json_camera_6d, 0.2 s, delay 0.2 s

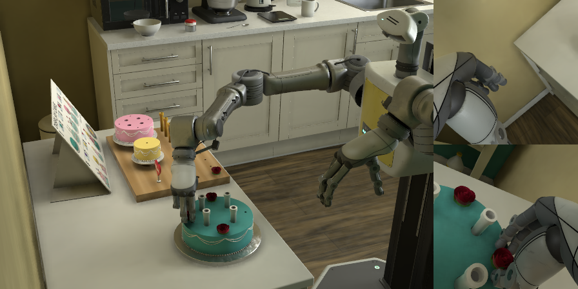R -76 190 1519, 0 89 45, -5 45 -89, 28, tips 15 28 134, 27 71 136, 7 72 135, -11 47 60. L 278 98 1145, 0 89 45, 97 -10 21, 104, tips 9 10 133, 25 -112 135, 6 -113 135, -11 -113 131. Base. Camera 947, -1 -89 -45
{"right": {"position": [-0.076, 0.190, 1.519], "rotation": [0.999, 0.018, -0.045, -0.048, 0.447, -0.893], "gripper": 0.028, "thumb": [0.015, 0.028, 0.134], "index": [0.027, 0.071, 0.136], "middle": [0.007, 0.072, 0.135], "ring": [-0.011, 0.047, 0.060]}, "left": {"position": [0.278, 0.098, 1.145], "rotation": [-0.230, -0.437, 0.869, 0.973, -0.103, 0.205], "gripper": 0.104, "thumb": [0.009, 0.010, 0.133], "index": [0.025, -0.112, 0.135], "middle": [0.006, -0.113, 0.135], "ring": [-0.011, -0.113, 0.131]}, "base": [0.000, 0.000, 0.000]}

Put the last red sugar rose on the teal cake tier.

{"right": {"position": [-0.077, 0.169, 1.510], "rotation": [0.999, 0.018, -0.045, -0.048, 0.448, -0.893], "gripper": 0.043, "thumb": [0.013, 0.021, 0.134], "index": [0.026, 0.081, 0.136], "middle": [0.007, 0.081, 0.134], "ring": [-0.011, 0.044, 0.070]}, "left": {"position": [0.278, 0.098, 1.145], "rotation": [-0.230, -0.437, 0.869, 0.973, -0.103, 0.205], "gripper": 0.104, "thumb": [0.009, 0.010, 0.133], "index": [0.025, -0.112, 0.135], "middle": [0.006, -0.113, 0.135], "ring": [-0.011, -0.113, 0.131]}, "base": [0.000, 0.000, 0.000]}
